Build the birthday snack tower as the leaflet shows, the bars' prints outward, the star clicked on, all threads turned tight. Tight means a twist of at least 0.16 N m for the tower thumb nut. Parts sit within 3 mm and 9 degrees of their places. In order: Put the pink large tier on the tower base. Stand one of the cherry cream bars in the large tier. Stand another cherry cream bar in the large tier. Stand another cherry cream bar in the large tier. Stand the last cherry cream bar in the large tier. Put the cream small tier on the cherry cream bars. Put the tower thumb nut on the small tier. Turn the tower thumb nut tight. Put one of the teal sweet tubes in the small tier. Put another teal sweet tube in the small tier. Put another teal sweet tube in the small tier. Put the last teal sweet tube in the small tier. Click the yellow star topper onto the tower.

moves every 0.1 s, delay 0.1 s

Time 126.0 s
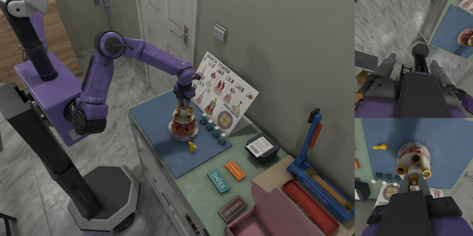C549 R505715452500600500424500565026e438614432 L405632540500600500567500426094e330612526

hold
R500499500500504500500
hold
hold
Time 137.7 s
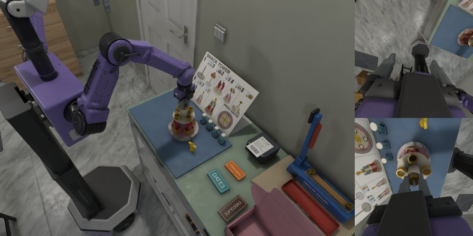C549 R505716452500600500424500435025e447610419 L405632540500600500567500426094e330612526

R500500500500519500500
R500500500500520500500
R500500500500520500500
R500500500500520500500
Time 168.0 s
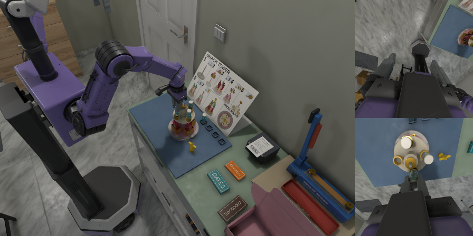C549 R497712446500600500556500417020e450606399 L405632540500600500567500426094e330612526

R500507499
R500508500
R500508500
R500508500
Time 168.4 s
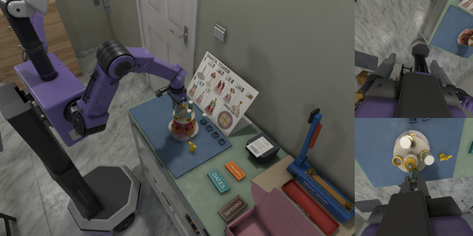C549 R497714446500600501556501417020e451606399 L405632540500600500567500426094e330612526

R500507500
R500507500
R500508500
R500508500
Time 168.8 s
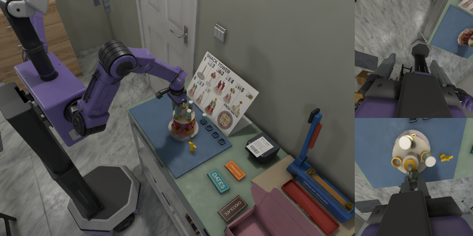C549 R497717446500600501556500417020e452607400 L405632540500600500567500426094e330612526

R500507500
R500506500
hold
hold
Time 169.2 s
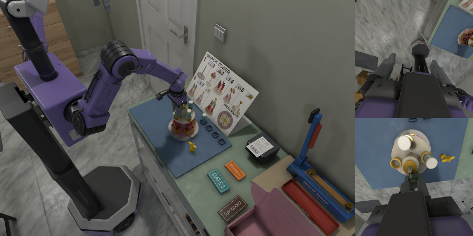C549 R497719446500600501556500417020e453608401 L405632540500600500567500426094e330612526

hold
R500501500500500500522
hold
hold
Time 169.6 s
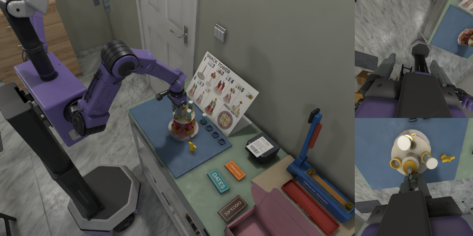C549 R497720446500600501556500417038e453608401 L405632540500600500567500426094e330612526

hold
hold
R499495500
R500487500
R505475496500498500500
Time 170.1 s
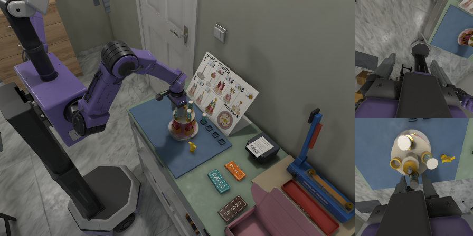C549 R497720446500600501556500417042e453608401 L405632540500600500567500426094e330612526

R514463491500495500500
R529461486500491500500
R545465485499487500500
R558480491499484500500
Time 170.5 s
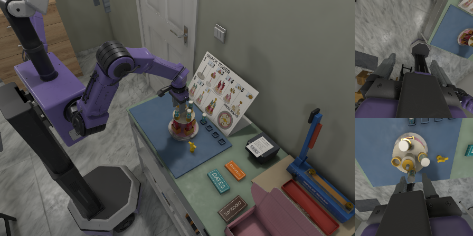C549 R500710444500600501560500420042e451606396 L405632540500600500567500426094e330612526

R565497501499482500500
R563516513500482500500
R556532524500483500500
R545544530500485499500
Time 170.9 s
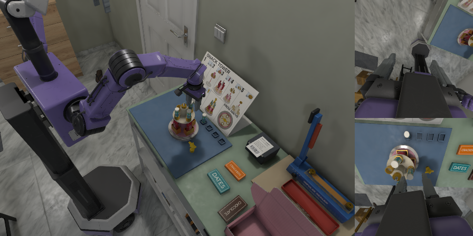C549 R518706443500600500573501432042e461613395 L405632539500600500567500426094e330612526

R535553535500486499500
R526558536500487499500
R518562538500488499500
R511559534501490499500
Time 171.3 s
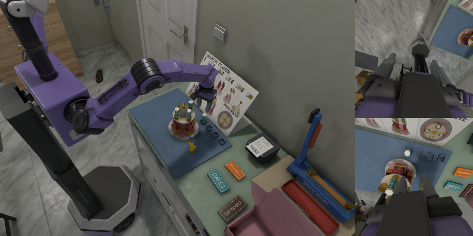C549 R531721453499600500583500444042e473628406 L405632540500600500567500426094e330612526

R506551530501492499500
R502538522
R500526514501497499500
R499516508
